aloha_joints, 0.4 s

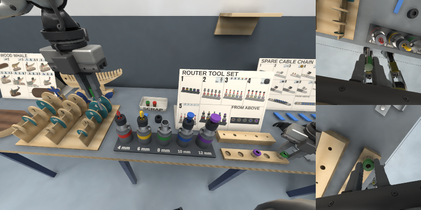R joints 109 122 -114 111 -102 86 -126, 198 -548 49, 1 0 -100, -89 -46 0, 23. L joints 114 33 -90 100 -68 99 -127, 410 112 287, 0 0 -100, -27 -96 0, 15. Torso joints 432. Base. Camera 122 -18 463, 73 -16 -66, -21 -98 0
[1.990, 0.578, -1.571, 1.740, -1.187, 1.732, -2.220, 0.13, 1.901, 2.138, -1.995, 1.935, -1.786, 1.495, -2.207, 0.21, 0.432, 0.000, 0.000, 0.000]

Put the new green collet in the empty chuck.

[1.994, 0.577, -1.568, 1.736, -1.183, 1.737, -2.221, 0.00, 1.868, 2.119, -1.722, 1.996, -1.670, 1.721, -2.168, 0.00, 0.430, 0.000, 0.000, 0.000]
